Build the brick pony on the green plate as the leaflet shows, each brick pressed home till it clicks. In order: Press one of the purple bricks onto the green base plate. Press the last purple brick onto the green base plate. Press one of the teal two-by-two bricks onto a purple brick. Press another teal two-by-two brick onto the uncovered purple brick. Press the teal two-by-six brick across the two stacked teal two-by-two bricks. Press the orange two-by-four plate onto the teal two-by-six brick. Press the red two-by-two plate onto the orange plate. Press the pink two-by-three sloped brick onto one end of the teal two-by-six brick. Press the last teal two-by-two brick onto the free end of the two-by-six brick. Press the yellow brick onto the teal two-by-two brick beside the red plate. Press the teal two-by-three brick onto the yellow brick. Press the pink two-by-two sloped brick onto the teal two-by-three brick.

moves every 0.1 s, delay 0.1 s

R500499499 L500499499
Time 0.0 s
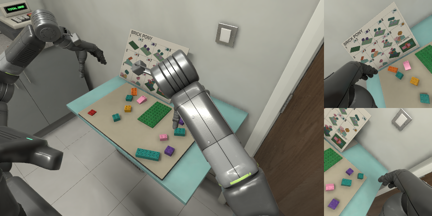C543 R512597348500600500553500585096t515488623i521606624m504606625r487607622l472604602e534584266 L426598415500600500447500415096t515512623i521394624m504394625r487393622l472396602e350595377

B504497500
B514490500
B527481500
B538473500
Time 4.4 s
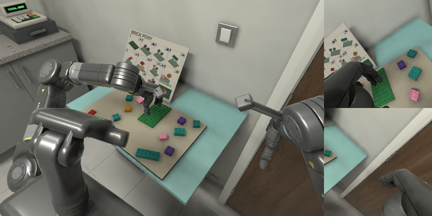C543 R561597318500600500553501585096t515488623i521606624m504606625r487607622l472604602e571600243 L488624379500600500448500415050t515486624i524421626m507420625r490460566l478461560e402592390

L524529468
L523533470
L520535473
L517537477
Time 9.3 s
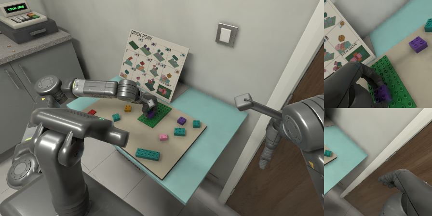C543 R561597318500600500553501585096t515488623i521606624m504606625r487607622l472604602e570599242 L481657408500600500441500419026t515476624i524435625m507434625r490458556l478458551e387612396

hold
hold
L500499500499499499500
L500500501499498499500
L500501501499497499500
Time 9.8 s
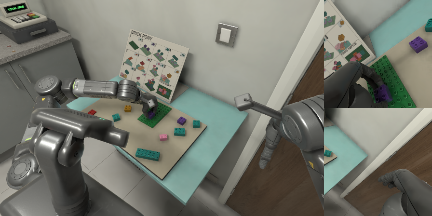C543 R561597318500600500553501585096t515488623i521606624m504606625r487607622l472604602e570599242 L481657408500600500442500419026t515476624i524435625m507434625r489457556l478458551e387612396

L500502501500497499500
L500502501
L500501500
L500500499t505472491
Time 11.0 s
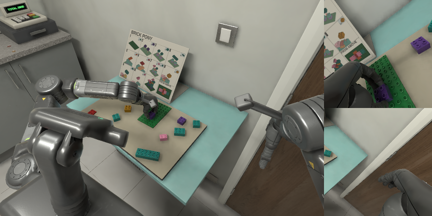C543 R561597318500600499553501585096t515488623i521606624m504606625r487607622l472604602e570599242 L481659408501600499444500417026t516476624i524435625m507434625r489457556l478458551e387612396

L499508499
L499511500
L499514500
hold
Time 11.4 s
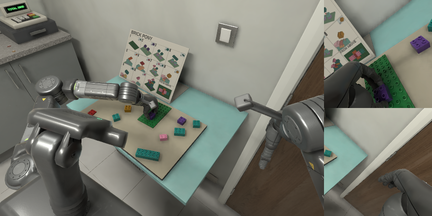C543 R561596318500600500553500585096t515488623i521606624m504606625r487607622l472604602e570599242 L481660408502600500444501417025t516476624i524436625m507435624r489457556l478458551e387613396

L498511499t502472491
hold
hold
L498505499t501486497i499507498m499506498
L498499499t501500500i500500501m500501500
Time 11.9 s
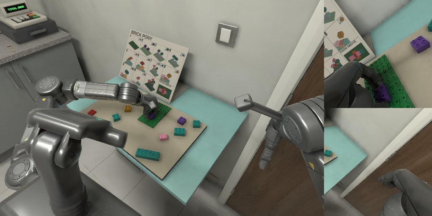C543 R561597318500600500553500585096t515488623i521606624m504606625r487607622l472604602e570599242 L481660408502600500444501417025t515476624i524435625m507435624r489457556l478458551e387613396

L498499500t500501500i500499500m500499500
L499497499t500502500i500499500m500499500
L500489499t500501500i500498500m500498500
L504480498t500502500i500497500m500497500
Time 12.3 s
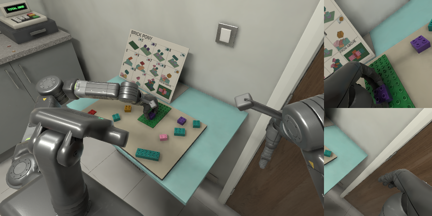C543 R561597318500600499553501585096t515488623i521606624m504606625r487607622l472604602e570599242 L481659408501600499444500417030t516479624i524433626m507433625r489457556l478458551e387613396

L520476496500501500500t500507499i500490499m500492500r500502504l500501503
L537478493500503501500t500508500i500489500m500489501r500501503
L550485492500504501500t500505500r500502507l501502506e548486502
L553491491501504500500r500500504l501501503
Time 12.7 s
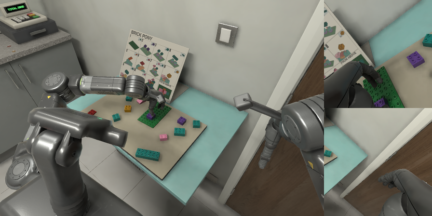C543 R561596318500600500553500585096t515488623i521606624m504606625r487607622l472604602e570599242 L491651406500600499442499418047t516485624i524423625m507424625r490458559l478459554e395609396

L553496491501504500500r500500504l500500503
L550500491i499499500r500500502l500500502
L541508493500503499500r500500502
L529514495r500500502
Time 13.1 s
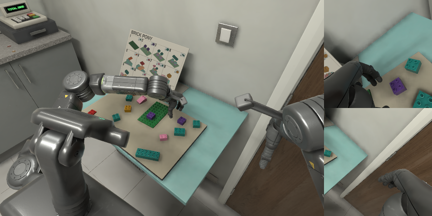C543 R561597318500600500553501585096t515488623i521606624m504606625r487607622l472604602e570599242 L512650402499600499438499421050t515486624i524421626m507421626r490459564l478460558e416606394

L514515498l501500501
L504513499r500501501
L499507500501500500500
Lr500501501l500501501e501497499
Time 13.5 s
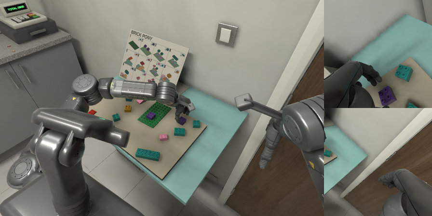C543 R561597318500600500553501585096t515488623i521606624m504606625r487607622l472604602e570599242 L518656401500600499437500422050t516486624i523421626m507421626r490459565l479460559e423610393

hold
hold
hold
L499505500t500495500i500505500m500505500
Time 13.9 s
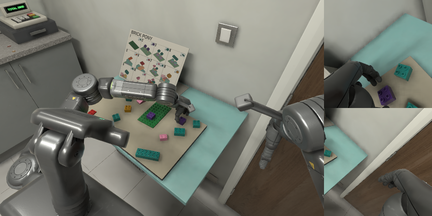C543 R561597318500600500553500585096t515488623i521606624m504606625r487607622l472604602e570599242 L518656400500600500437500422050t515486624i523421626m507421626r490460566l478461560e423609393

L499511500
L499512500t499495500i500506500m500505500
L499508500t499496500i500506500m500505500
Lt500496500i500506500m500505500
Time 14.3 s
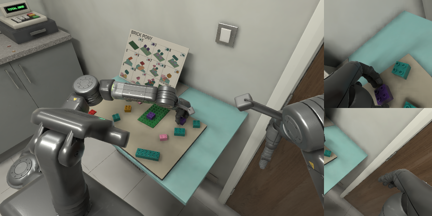C543 R561597318500600500553501585096t515488623i521606624m504606625r487607622l472604602e570599242 L518660401500600500437500422039t515481624i523427626m507426626r490460566l478461560e423611393

Lt500496500i500506500m500506500
Lt500496500i500507500m500506500
Lt500496500i500507500m500506500
Lt500501500i500502500m500503500
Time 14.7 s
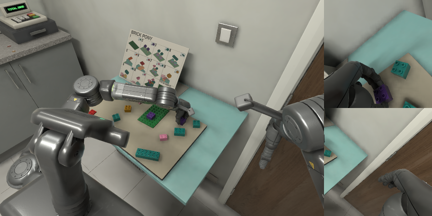C543 R561597318500600500553501585096t515488623i521606624m504606625r487607622l472604602e570599242 L518661401500600500437500422029t515478625i524434626m507433626r490460566l478461560e423611393

L498498500t501489498i500505498m499504498r500500499l501499499
L496490501t502478494i499509496m499508496r500500497l501500497
L491481504t503470491i498513496m499511495l501499497
L477478514500499499500t503472491i498513496r500500497
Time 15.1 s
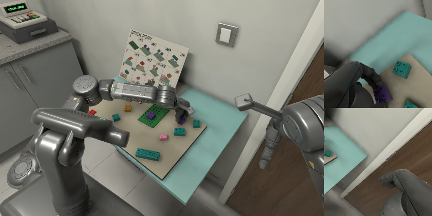C543 R561597318500600500553501585096t515488623i521606624m504606625r487607622l472604602e570599242 L518659401500600500437500422026t515476624i524435625m506434625r490460564l479461558e423611393

L462481523500498499500i498515495m500513495r500500497l501499497
L452488529500497500500e458496504
L451493530500496500500i498515495r500500497
L454500528500496500500r500499497l500500498
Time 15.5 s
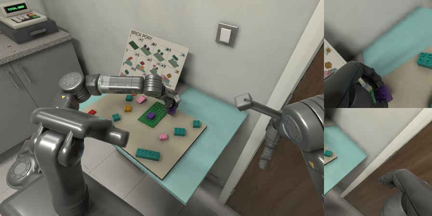C543 R561596318500600500553500585096t515488623i521606624m504606625r487607622l472604602e570599242 L503652411500600500440500420026t515476624i524435625m507435625r490460561l479460555e411609395

L460506524499497500500
L473510516r500499497l500500498
L486511508
L495508502
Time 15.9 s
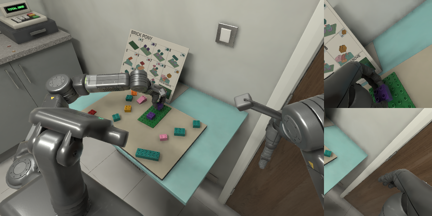C543 R561597318500600500553501585096t515488623i521606624m504606625r487607622l472604602e570599242 L490655421501600499442500418026t515476624i524435625m507435625r490459558l479460552e397612396

L499503500r500499499l500499499
hold
hold
Lr499499499l500499499
hold
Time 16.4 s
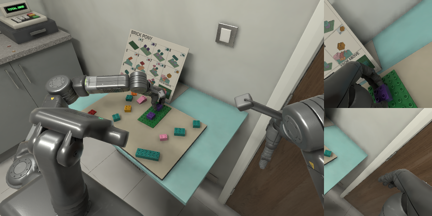C543 R561597318500600500553501585096t515488623i521606624m504606625r487607622l472604602e570599242 L490657421500600499442500418026t515476624i524435625m507435625r490457556l478458551e396613397

hold
L500500500500498501500
L501502500500497501500
L501503500
L499502500
L499501500
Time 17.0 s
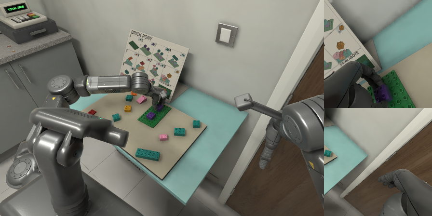C543 R561597318500600500553501585096t515488623i521606624m504606625r487607622l472604602e570599242 L491658421499600499444499417026t515476624i524435625m507435625r489457556l478458551e397613397

L499500499
L499499500
L498499500
hold
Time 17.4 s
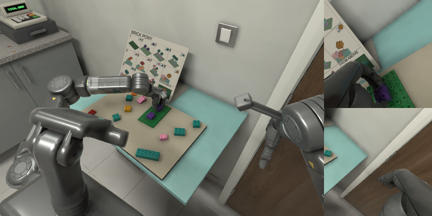C543 R561597318500600500553501585096t515488623i521606624m504606625r487607622l472604602e570599242 L491658421499600500445499417026t515476624i524435625m507435625r489457556l478458551e397613397

L498500499
hold
L499501499
L499505499
L499508499e500499500
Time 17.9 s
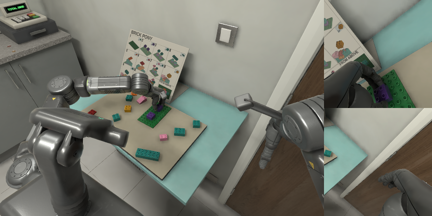C543 R561597318500600500553501585096t515488623i521606624m504606625r487607622l472604602e570599242 L491659421499600500445499417026t515476624i524435625m507435625r489457556l478458551e397613397

L499511499e502502501
L499513499
L499511499
hold
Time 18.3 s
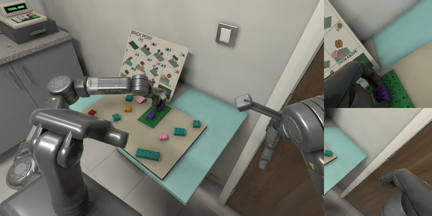C543 R561597318500600500553500585096t515488623i521606624m504606625r487607622l472604602e570599242 L491660421500600500445500417025t515476624i524435625m507435625r489457556l478458551e397613397

hold
L498505499t502479495i499511497m499509497
L498500499t501493499i500504499m500503499
L499499499t500501500i500499500m500499500
L499498499t500501500
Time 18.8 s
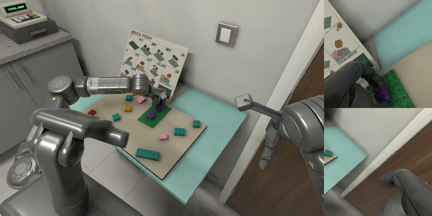C543 R561597318500600499553501585096t515488623i521606624m504606625r487607622l472604602e570599242 L491660421499600500445499417027t515477624i524435625m507434625r489457556l478458551e397613397

L500490497500499500500t500501500i499498500m500498500
L505481495500498500500t500502500i500498500m500498500
L520479489501493500500t500505500i500493500m500493500r500501501l500501501
L536485481501489500500t500509500i500488500m500489500r501503503e544485497
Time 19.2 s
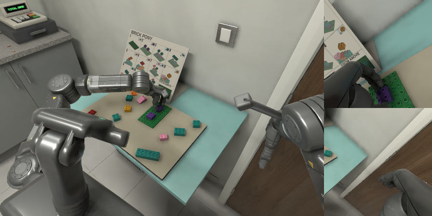C543 R561596318500600500553500585096t515488623i521606624m504606625r487607622l472604602e570599242 L492655420499600499447499415032t515479624i524432625m507432625r489457556l478458551e399612397

L546491476500486500500t500506500r500502506l501502505e555486494
L547494475500485500500m499494500l501501504e558488490
L546497475500485499500r500500503l501501506
L546498475501485499500r500500502
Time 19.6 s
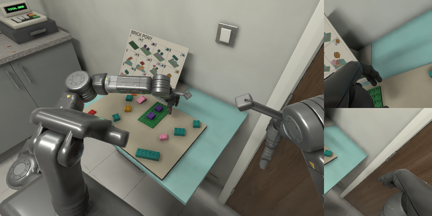C543 R561597318500600500553501585096t515488623i521606624m504606625r487607622l472604602e570599242 L510652410499600499464499407050t515486624i524421625m507421625r490460561l478460555e418606393

L546501475501486500500r500500502l501501504
L545502476501486500500r500500502l500500502
L538504479500488499500r500500502l500500501
L530506483500490499500r500500502e540511478
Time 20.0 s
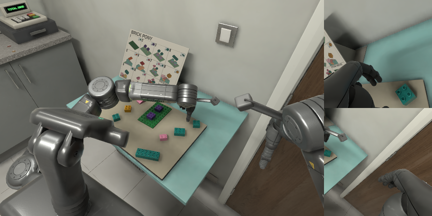C543 R561597318500600500553501585096t515488623i521606624m504606625r487607622l472604602e570599242 L528653399500600500483500401050t515486624i524421625m506421625r490460564l479461559e442606384

L518508490500494499500e527512486
L508508495501497500500e514511493
L501505499
hold
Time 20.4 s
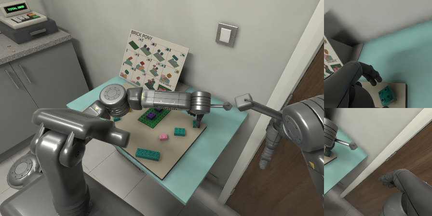C543 R561597318500600499553501585096t515488623i521606624m504606625r487607622l472604602e570599242 L535656395500600500491500400050t515486624i524421625m506421625r490460566l478461559e452610377

L499499499
hold
hold
hold
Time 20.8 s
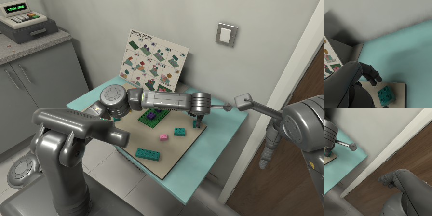C543 R561596318500600500553500585096t515488623i521606624m504606625r487607622l472604602e570599242 L535656395500600500491500400050t515486624i524421625m506421625r490460566l478461559e453611377

L499506500t500497500i500503500m500502500
L499511500t500495500i500505500m500505500
L499512500t500495500i500505500
L499508500t500495500i500505500m500505500
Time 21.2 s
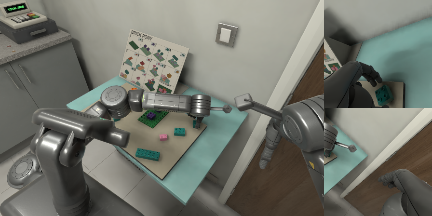C543 R561597318500600500553501585096t515488623i521606624m504606625r487607622l472604602e570599242 L535659395500600500491500400044t515483624i524424625m506424625r490460566l478461559e453612377

Lt500496500i500505500m500505500
Lt500496500i500505500m500505500
Lt500496500i500505500m500505500
Lt500496500i500505500m500504500
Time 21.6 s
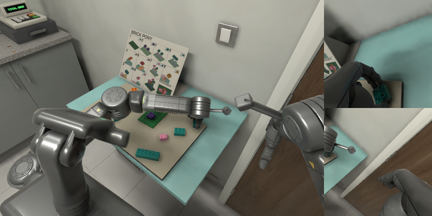C543 R561597318500600500553501585096t515488623i521606624m504606625r487607622l472604602e570599242 L535661395500600500491500400033t515478624i524430625m506430625r490460566l478461559e453614377

Lt500496500i500505500m500504500
L498497500t500501500i500501500m500505500
L495489500499501500500t501494499i500503499m500502499
L490480501499502500500t502483496i499507498m500505498r500499498l501500498
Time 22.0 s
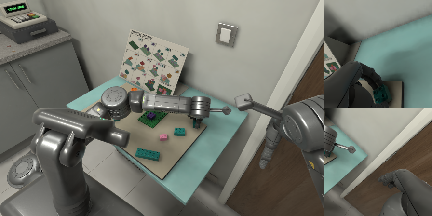C543 R561597318500600500553501585096t515488623i521606624m504606625r487607622l472604602e570599242 L535661395500600500491500400029t515478625i524433626m506434626r490460566l478461559e453613377

L475476503500507499500t502472492i498512497m500509496r500500497
L459477506500511499500t502472491i498513496m500511495r500500497l501500497e454484524
L448481509500514500500t502473491i498515495m499513495r500500497
L445485509500515500500r500500497l501500498
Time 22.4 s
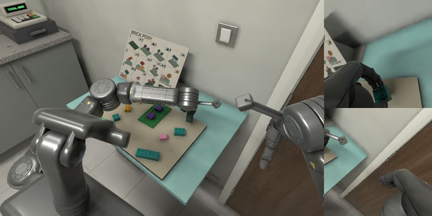C543 R561596318500600500553501585096t515488623i521606624m504606625r487607622l472604602e570599242 L524652398501600500480500402026t515474624i523434626m507433625r490460563l479461557e442609384

L445491508499515500500r500500497l500500498
L446493508499515500500r500500497l500500498
L445495508500516501500e435504510
L445497508500516501500t503473491r500499497l500499498e435506505
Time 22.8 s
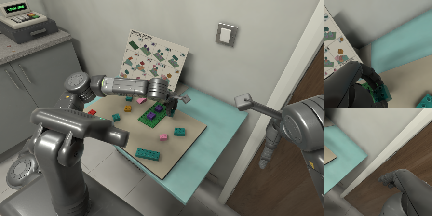C543 R561597318500600500553501585096t515488623i521606624m504606625r487607622l472604602e570599242 L503649403501600500460500408026t515475624i523434625m506434625r490460559l479461554e417608394

L448500508500514500500e439507500
L455504507499512500500
L469508504499509500500r500499499l500499498
L483510502
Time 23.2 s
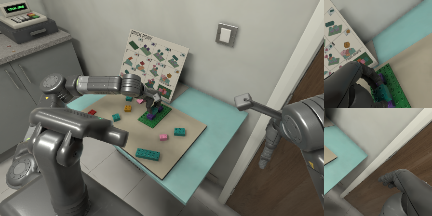C543 R561596318500600500553500585096t515488623i521606624m504606625r487607622l472604602e570599242 L483649407500600500443500418026t515475624i523434625m506434625r490459557l478460552e392611396

L495507501
L499504500r499499499l500499500
hold
hold
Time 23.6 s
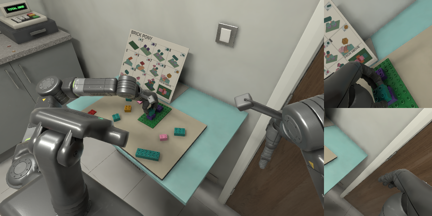C543 R561597318500600499553501585096t515488623i521606624m504606625r487607622l472604602e570599242 L481652407500600499441500419026t515475624i523434625m506434625r490458556l478458551e387613396

hold
L500501500
L501503500
L501504499501501500500
L500502499
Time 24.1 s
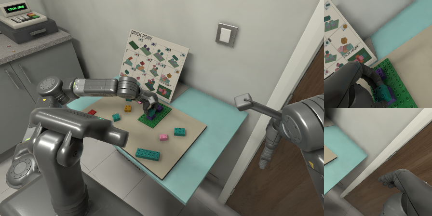C543 R561597318500600500553501585096t515488623i521606624m504606625r487607622l472604602e570599242 L482653408500600500441500419026t515475624i523434625m506434625r489458556l478458551e388614396

L500501499
hold
hold
L499500501
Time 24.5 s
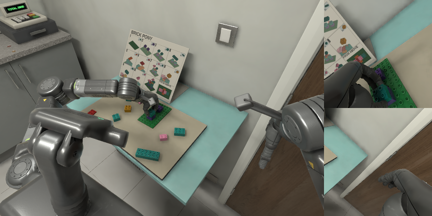C543 R561596318500600500553500585096t515488623i521606624m504606625r487607622l472604602e570599242 L482654407500600500441500419026t515475624i523434625m506434625r489458556l478458551e388614396

L498500500
L498500499
L498501499
L499502499
L499505499
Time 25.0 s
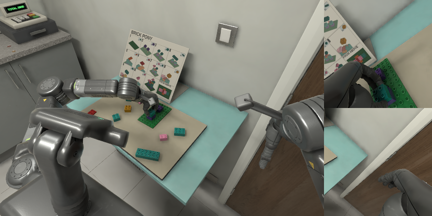C543 R561597318500600500553501585096t515488623i521606624m504606625r487607622l472604602e570599242 L482654407500600500441501419026t515475624i523434625m506434625r489458556l478458551e388614396

L499509499
L499512499
L498514500499500500500
L498512499
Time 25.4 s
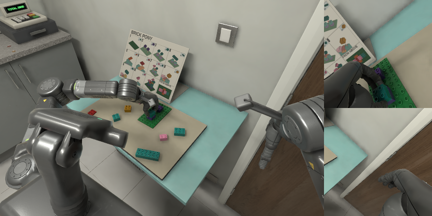C543 R561596318500600500553500585096t515488623i521606624m504606625r487607622l472604602e570599242 L482655407501600501441501419025t515475624i523434625m505434625r489458556l478458551e388615396

L498512499
hold
hold
L498505499t501486496i499507498m500506498
L498500499t500499500i500500501m500500501
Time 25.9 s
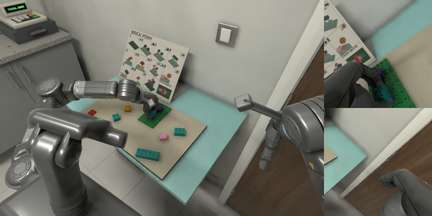C543 R561597318500600500553500585096t515488623i521606624m504606625r487607622l472604602e570599242 L482655407502600501441502419025t515475624i523435625m505434624r489458556l478458551e387616396

L499499499t500501500i500499500m500499500
L499497499t500501500i500499500m500499500
L498487499t500501500i500498500m500498500
L495476499500501500500t500502500i500498500m500498500
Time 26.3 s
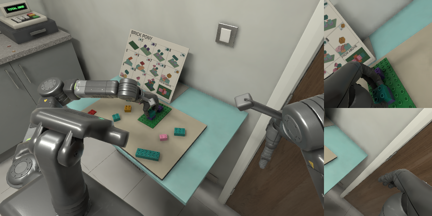C543 R561597318500600499553501585096t515488623i521606624m504606625r487607622l472604602e570599242 L482655408500600500441500419030t514477624i523432625m505432625r489458556l478458551e388615396

L481474498500506500500t500507500i500492500m500492500r500500503l501502502e480489493
L465479498500512500500t500506500r500501504l500501503
L453487498500516500500t501504500m501495500r501503504l501502505
L449493498500518500500t501500500m501498500r500501505l500501504
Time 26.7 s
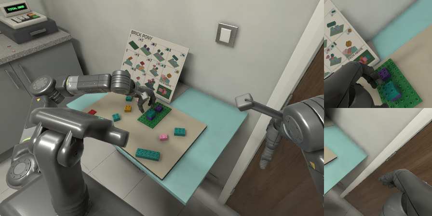C543 R561596318500600500553500585096t515488623i521606624m504606625r487607622l472604602e570599242 L475647407500600500435500424042t514482624i523426625m506426625r490458558l478459553e380612394

L448498498500518500500r500500504
L449499498500518500500r500500504l500500502
L450502497500518500500r500500502
L451503497500518500500r500500502l501500502
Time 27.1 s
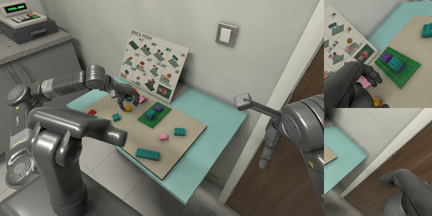C543 R561596318500600500553500585096t515488623i521606624m504606625r487607622l472604602e570599242 L455645408500600500418500443044t515483624i523424625m506424625r490460564l478460557e359617386

L457505498500516500500
L465507498499513501500
L478508499500508501500
L488508499500504501500
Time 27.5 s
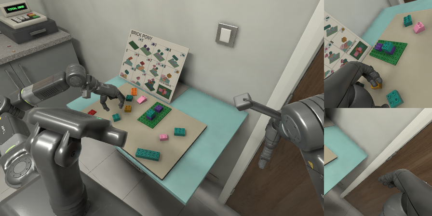C543 R561596318500600500553500585096t515488623i521606624m504606625r487607622l472604602e570599242 L437647408501600500407501462043t515483624i523424625m507424625r490460566l479460559e344622376

L495505499500502500500
hold
hold
hold
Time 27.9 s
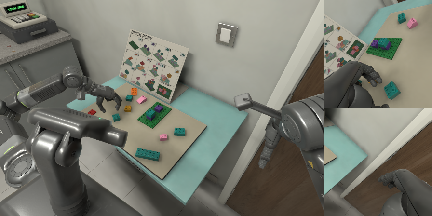C543 R561596318500600499553501585096t515488623i521606624m504606625r487607622l472604602e570599242 L434650408500600500406500466043t515483624i523424625m507424625r490460566l479460559e342623373

hold
L500499499
L501499499
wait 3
L503501498500499500500t500503500i500497500m500497500
L506504497500497500500
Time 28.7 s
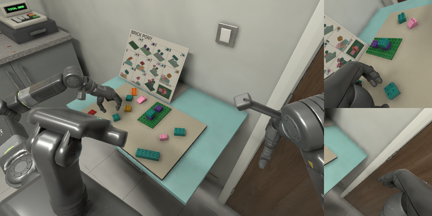C543 R561596318500600499553501585096t515488623i521606624m504606625r487607622l472604602e570599242 L434650408500600500406500466043t515483624i523424625m507424625r490460566l479460559e342623374

L508507497500496500500
L508508497500496500500
L506509498500496500500
L505509498500496500500
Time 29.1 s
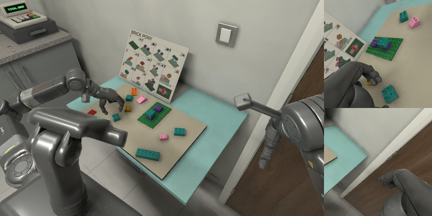C543 R561596318500600499553501585096t515488623i521606624m504606625r487607622l472604602e570599242 L437652407500600500408500462049t515485624i523421625m507421625r490460566l479460559e343623375

L503508498
L501506498
L499503499
hold
